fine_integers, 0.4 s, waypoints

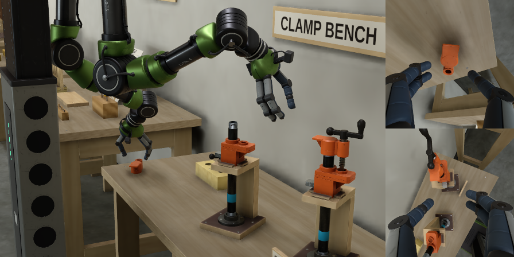R 408 -494 415, 33 -27 -91, -84 -52 -15, 61, tips 0 -40 146, 12 38 147, -12 38 147. L 304 340 73, 20 28 -94, -81 58 1, 69, tips 0 44 145, 12 -43 146, -12 -42 147. Base. Camera -356 -1674 736, 39 88 -26, 91 -41 0
40757,-49431,41463,25971,-15057,6552,6111,0,-3978,14580,1151,3837,14664,-1151,3848,14654,30397,34013,7328,-12875,25097,2369,6937,0,4390,14541,1151,-4277,14646,-1151,-4236,14661,0,0,0

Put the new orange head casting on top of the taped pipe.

40768,-49426,41463,25971,-15057,6551,6142,0,-3971,14585,1151,3873,14668,-1151,3884,14658,30494,33954,4433,-12913,25108,2205,5918,0,3695,14542,1152,-3603,14648,-1152,-3563,14663,14,-14,-5
